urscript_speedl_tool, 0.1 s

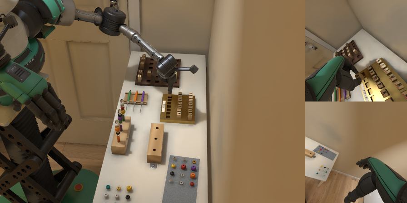R -255 557 591, -1 100 0, 95 1 -31, 96, tips 15 -12 123, 21 106 124, 4 106 125, -13 107 122, -28 104 102. L 69 958 1159, -1 100 -1, -9 -1 -100, 3, tips 15 -34 124, 16 -60 125, 7 -45 63, -10 -43 56, -22 -42 50. Base. Camera 1036, 0 66 75, 100 0 0

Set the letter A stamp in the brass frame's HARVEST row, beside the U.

speedl(in_tool([0.000, 0.000, 0.000, 0.00, 0.00, 0.00]), a=5) # right
rq_move(0) # right
set_thumb([0.000, 0.000, 0.000]) # right
set_index([0.000, 0.000, 0.000]) # right
set_middle([0.000, 0.000, 0.000]) # right
set_ring([0.000, 0.000, 0.000]) # right
set_little([0.000, 0.000, 0.000]) # right
speedl(in_tool([0.002, -0.004, 0.055, 0.00, 0.00, 0.00]), a=5) # left
rq_move(254) # left
set_thumb([0.000, 0.000, 0.000]) # left
set_index([0.000, 0.000, 0.000]) # left
set_middle([0.000, 0.000, 0.000]) # left
set_ring([0.000, 0.000, 0.000]) # left
set_little([0.000, 0.000, 0.000]) # left
set_base([0.000, 0.000, 0.00])
